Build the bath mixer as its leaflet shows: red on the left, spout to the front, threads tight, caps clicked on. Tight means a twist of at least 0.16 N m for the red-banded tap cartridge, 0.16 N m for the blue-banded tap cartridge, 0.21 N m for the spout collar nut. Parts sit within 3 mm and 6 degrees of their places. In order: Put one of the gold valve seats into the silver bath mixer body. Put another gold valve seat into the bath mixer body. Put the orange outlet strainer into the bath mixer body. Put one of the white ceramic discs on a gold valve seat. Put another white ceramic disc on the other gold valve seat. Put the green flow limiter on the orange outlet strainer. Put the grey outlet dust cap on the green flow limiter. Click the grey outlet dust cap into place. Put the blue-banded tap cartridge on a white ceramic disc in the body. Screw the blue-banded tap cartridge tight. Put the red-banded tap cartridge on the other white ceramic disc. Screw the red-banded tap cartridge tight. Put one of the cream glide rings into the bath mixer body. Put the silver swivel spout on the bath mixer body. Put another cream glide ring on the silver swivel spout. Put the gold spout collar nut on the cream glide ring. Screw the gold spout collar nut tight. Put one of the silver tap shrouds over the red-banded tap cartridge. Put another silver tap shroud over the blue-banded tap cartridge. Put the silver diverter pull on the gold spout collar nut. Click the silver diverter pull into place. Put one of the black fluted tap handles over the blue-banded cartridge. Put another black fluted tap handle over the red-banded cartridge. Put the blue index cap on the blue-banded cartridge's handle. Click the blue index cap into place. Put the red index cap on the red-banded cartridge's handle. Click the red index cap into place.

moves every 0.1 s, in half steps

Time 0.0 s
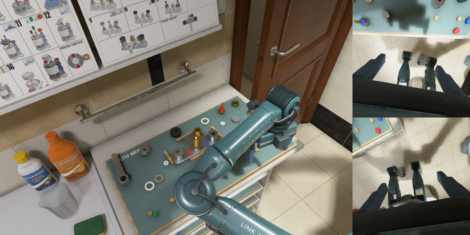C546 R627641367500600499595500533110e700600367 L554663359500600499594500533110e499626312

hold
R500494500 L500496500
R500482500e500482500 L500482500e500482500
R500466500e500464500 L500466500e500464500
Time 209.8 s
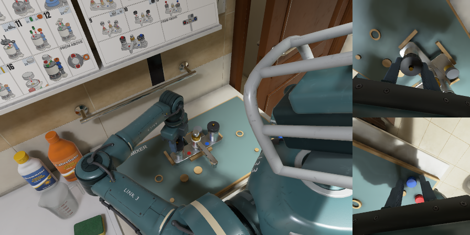C546 R589704407500600500592499461035e657623395 L485686388500600499546501589042e441627328

hold
hold
R500500500500500500464 L500502500500500500517
hold
hold
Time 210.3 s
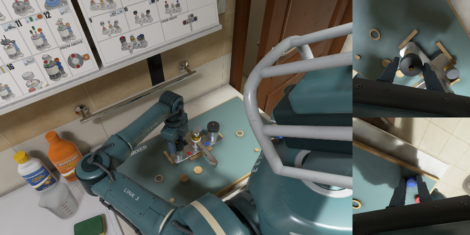C546 R589704407501600500592499461021e657623395 L485686388500600499546501589057e441627328

hold
hold
hold
R497490499500498500500 L500488500500502500500
R490472499500492500500 L499468498500504500500
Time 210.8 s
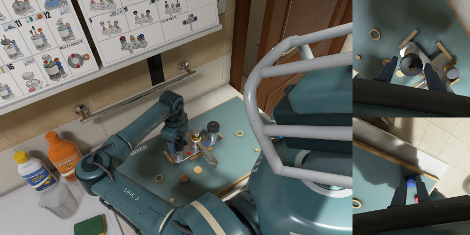C546 R588703407500600500592499462020e657622395 L485685388500600499547501588059e441626328

R471456502500486500500 L484458486500510500500
R444446502499482498500 L460464464500514500500
R423448502499478498500 L439476444500516500500
R414454502500478500500 L427486433500516500500
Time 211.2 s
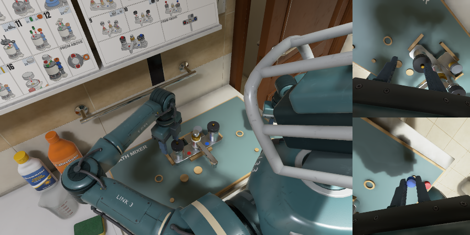C546 R577692408501600500597499474020e649618402 L477677381500600499555501584059e436623319

R411460502500478500500e415464549 L422492429500516500500
R409464503500478500500e409464543 L422496426500516500500
R407466502500478500500e409472536 L421498427500516500500
R405470503500476500500e408480530 L421500427498516501500
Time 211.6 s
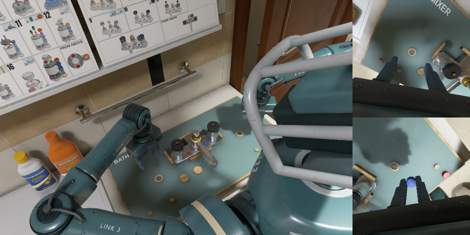C546 R557684408502600500600498491020e629611412 L460676365500600500565500576059e428623297

R405472503501476502500e410480522 L431500435497514499500
R405474503499478503500e408486516 L444500448497512499500
R405478503500478500500e409488510 L464500466
R405482503500478500500e406492505 L486502485500502500500
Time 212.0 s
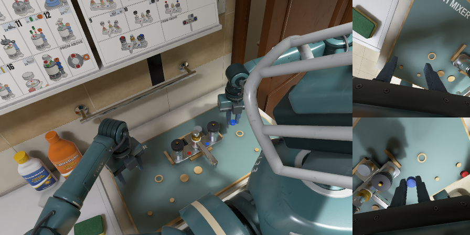C546 R536678409502600500600499509020e608607415 L448676353500600499571500570059e426623282

R414486502501480502500e422494500 L496502498
R433492502501484502500
R456498502500490500500
R482500502
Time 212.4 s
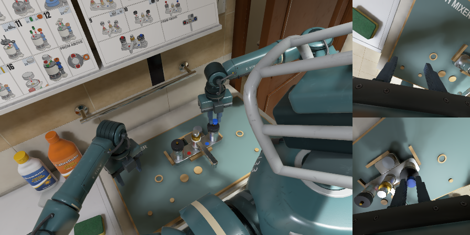C546 R521676409501600500598499521020e593607415 L447676353501600499571500570059e426623281

R498500501
R503500501501500502500
hold
hold
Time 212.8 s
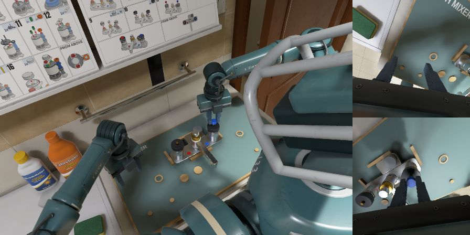C546 R521676409501600500598499521020e593607415 L447676353501600499571500570059e426623281

R500500500
hold
R500504500
R498510501498502501500
R498512501498512501500
R500510500500522500500
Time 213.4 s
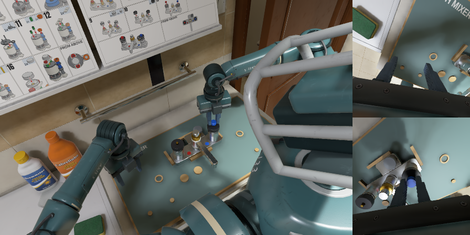C546 R521678409501600499599500517020e593608415 L447676353501600499571500570059e426623282

R500508500500530500500
R500508500500534500500
R500508500500532500500
R500506500500528500500
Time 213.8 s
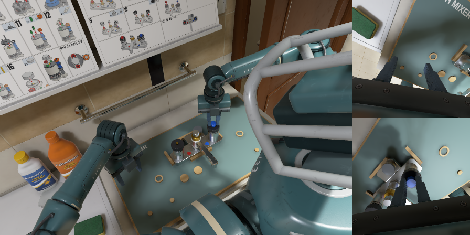C546 R521679409501600499600499494020e593608415 L447676353501600499571500570059e426623282

R500504500500516500500
hold
hold
R500502500500500500510
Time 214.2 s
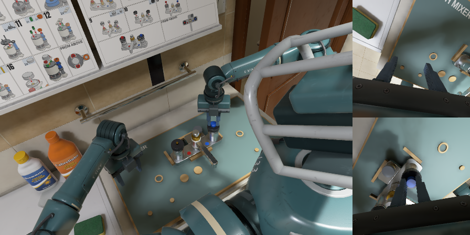C546 R521679409501600499599499486020e593608415 L448676353501600499571500570059e426623282

R500502500500500500508
R500502500
hold
hold
R500492500
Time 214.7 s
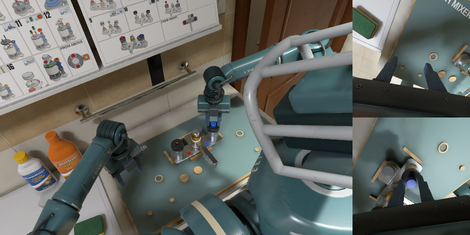C546 R521680409501600499599499486028e593609415 L447676353501600499571500570059e426623282

R500484500
R500484500
R500488500
hold
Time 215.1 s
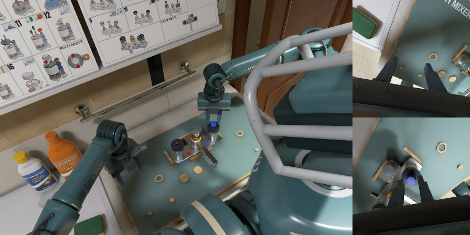C546 R521677409501600499599499486028e593607415 L447676353501600499571500570059e426623282

R500498500
hold
hold
R500500500500500500472
hold
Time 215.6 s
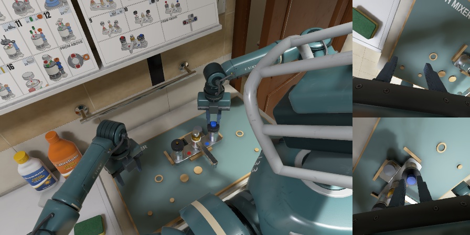C546 R521677409501600499599499486020e593607415 L447676353501600499571500570059e426623282

hold
hold
hold
hold
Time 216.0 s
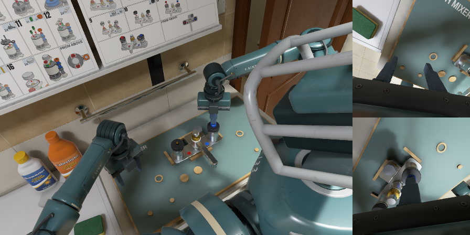C546 R521677409500600499599499486000e593607415 L447676353501600499571500570059e426623282

R500504500
R500512500
R500520500
R500526500
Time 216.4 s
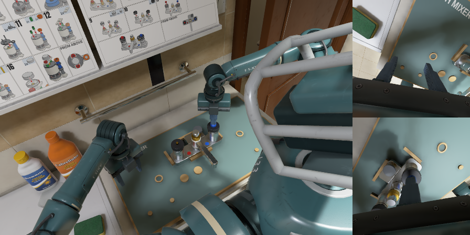C546 R521678409500600500599500486000e593608415 L448676353500600499571500570059e426623282

R500536500
R500542500
R500544500
R500546500 L498502504
R500534500
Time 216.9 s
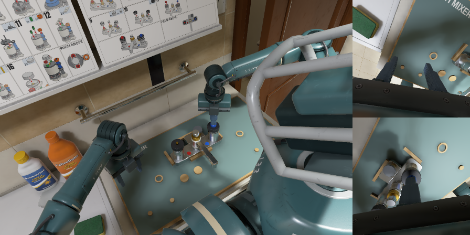C546 R521678409500600500599500486000e593608415 L448676353500600499571500570059e426623282

R500514500
R500504500e499492498
R500502500e499492498
hold
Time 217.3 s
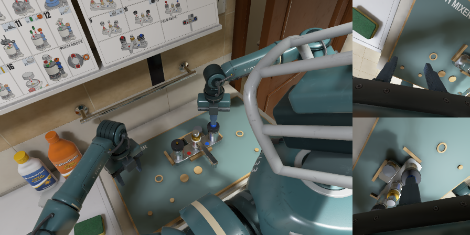C546 R521678409501600499599499486000e593607415 L447676353501600499571500570059e426623282

hold
R504490500500496500536
R517480497500494500500
R543486489500492500500
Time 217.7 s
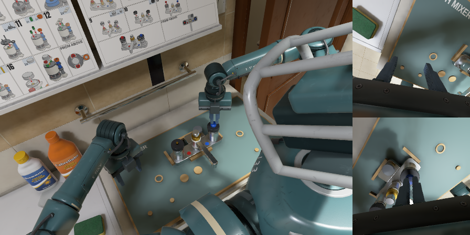C546 R522676409501600499599499489012e595606415 L447676353501600499571500570059e426623282

R570502484500488500500
R585516481500486500500
R591524480500488500500
R591528480500488500500
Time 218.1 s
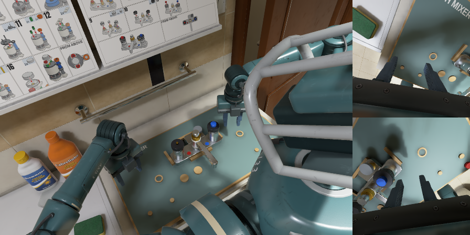C546 R540678405500600500600500498036e612607415 L448676353501600499571500570059e426623282

R591530480499486498500
R591534480499486498500
R589534479500488500500e586516474
R589536479500488500500
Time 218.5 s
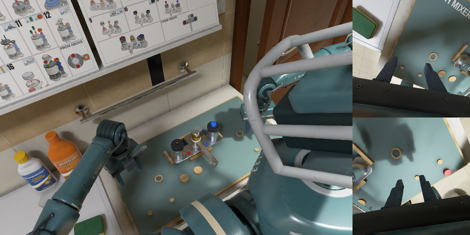C546 R560685401500600500600500508036e631612411 L448676353501600499571500570059e426623281

R589538479499486498500
R587542480499486498500
R581542482501488497500
R566536484502490499500
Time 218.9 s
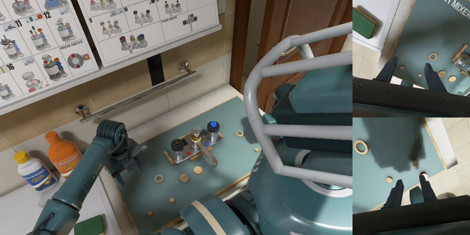C546 R579694396501600500598499518036e650619401 L448676353501600499571500570059e426623281

R549528488500494500500
R527516495
hold
hold
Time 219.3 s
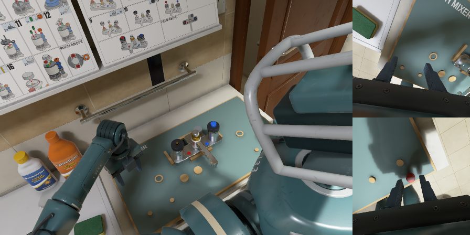C546 R586698395500600500598500521036e657622396 L448676353501600499571500570059e426623281

hold
hold
R498514501
R497526499
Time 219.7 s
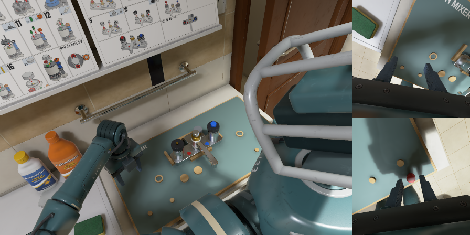C546 R585699395501600500598499520036e656622396 L448676353501600499571500570059e426623282

R499526498
R500520500500498500500
hold
hold
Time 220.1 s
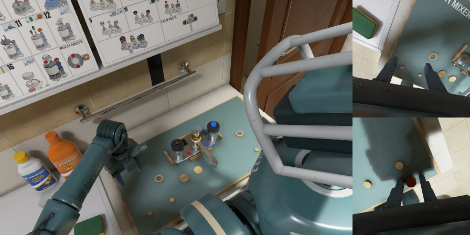C546 R585704395501600500598499521036e655623397 L448676353501600499571500570059e426623282

R500500500
hold
R500500500500500500464
hold
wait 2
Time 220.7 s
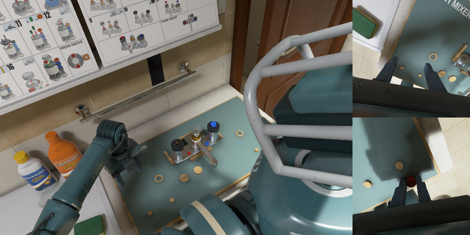C546 R585704395501600500598499521021e655623397 L448676353501600499571500570059e426623282

hold
hold
R497498499
R490482499
R476462499
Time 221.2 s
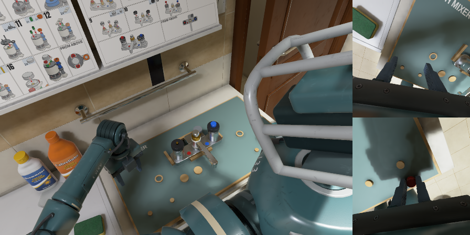C546 R584702395501600500598499521020e654622398 L448676353501600499571500570059e426623282

R447454498
R418454498
R404458497
R400464495
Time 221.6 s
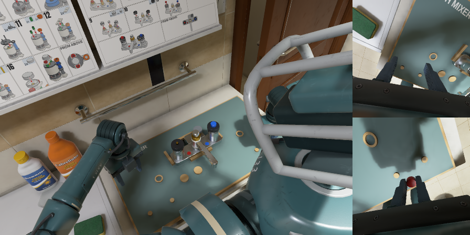C546 R568692394501600500598499521020e638617409 L447676353501600499571500570059e426623282

R401470494
R400472495
R398474496
R395476495
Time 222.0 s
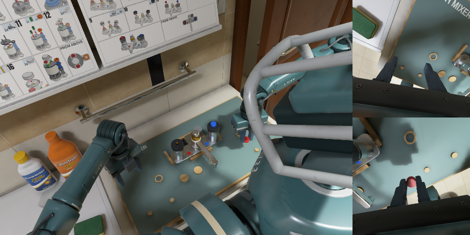C546 R546686393501600500598499521020e614613416 L448676353500600499571500570059e426623282

R395476495
R398478496
R398480496e401486489
R395482495e402490484
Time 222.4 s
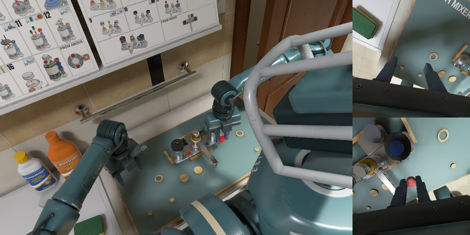C546 R523681392501600500598499521020e592610415 L448676353500600499571500570059e426623282

R395484495
R395486495
R396488497
R398488496
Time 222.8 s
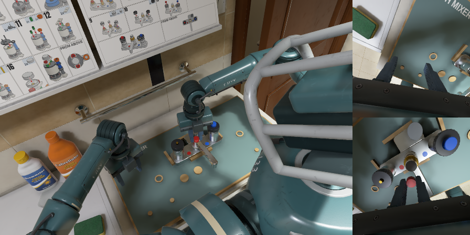C546 R500677391501600499598499521020e571611409 L448676353500600499571500570059e426623282

R413492498
R435496498
R465500501
hold
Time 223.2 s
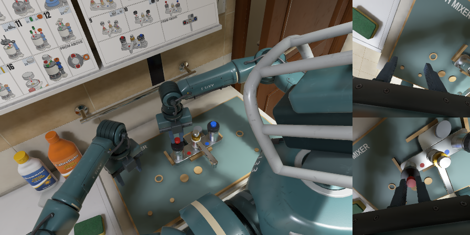C546 R486676390501600499598499521020e558613402 L447676353501600499571500570059e426623282

hold
hold
hold
hold
R500504500
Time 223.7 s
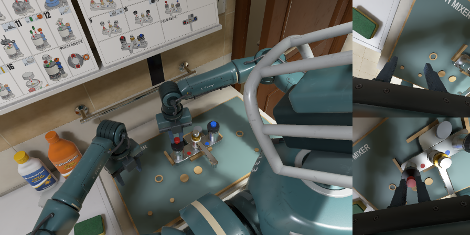C546 R486676390501600500598499521020e558613402 L448676353501600499571500570059e426623282

R500508500500502500500
R500510500500512500500
R500510500500524500500
R500510500500532500500
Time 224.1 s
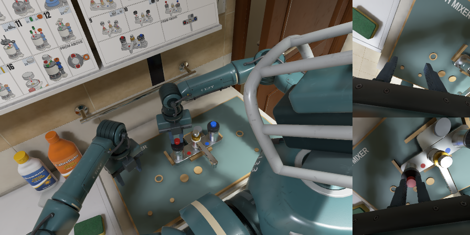C546 R486678390501600500599499512020e558614402 L448676353501600499571500570059e426623282

R500508500500534500500
R500508500500532500500
R500506500500526500500
R500504500500516500500
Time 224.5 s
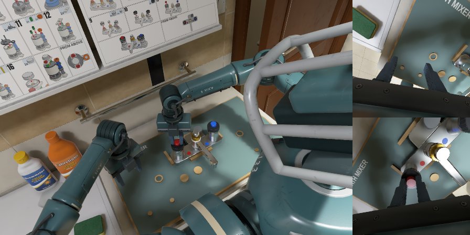C546 R486680390501600499599499489020e558614402 L448676353501600499571500570059e426623282

hold
hold
R500504500500498500510
R500504500500498500507
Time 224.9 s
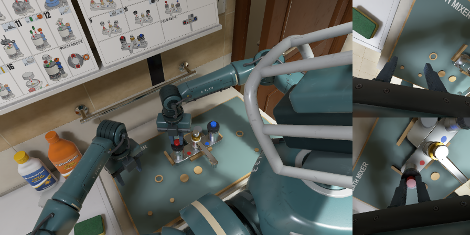C546 R486680390501600500599499486022e558614402 L448676353501600499571500570059e426623282

hold
hold
R500498500
R500490500
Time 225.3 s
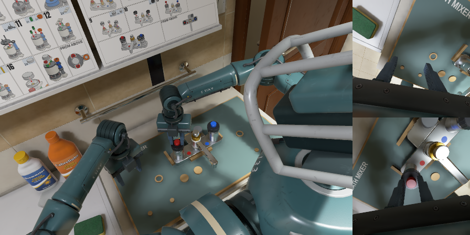C546 R486680390501600499599499487027e558614402 L448676353501600499571500570059e426623282

R500484500
R500484500
R500488500
R500492500
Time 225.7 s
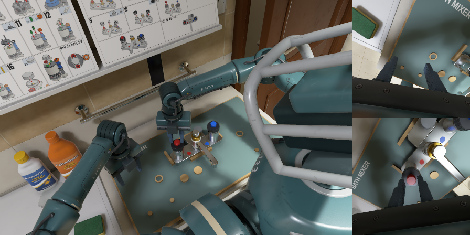C546 R486677390501600499599499487027e558613402 L448676353501600499571500570059e426623282

hold
hold
hold
R500502500502500499472
hold
